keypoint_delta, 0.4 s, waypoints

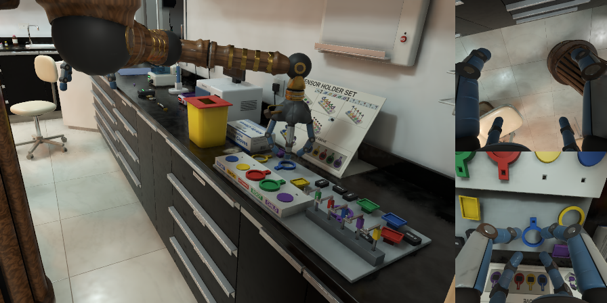R 223 428 1045, -1 100 -1, 19 1 98, 57, tips 0 -38 179, 39 0 179, 0 39 179, -39 0 179. L -486 242 1185, 0 100 0, 90 0 -45, 195, tips 0 110 179, 110 0 179, 0 -110 179, -110 0 179. Base. Camera 506, 1 39 92, 100 -4 0

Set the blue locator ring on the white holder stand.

R504500509500501497500500506t500500501i500500500m500500501r500500500 L500500500 B500500500
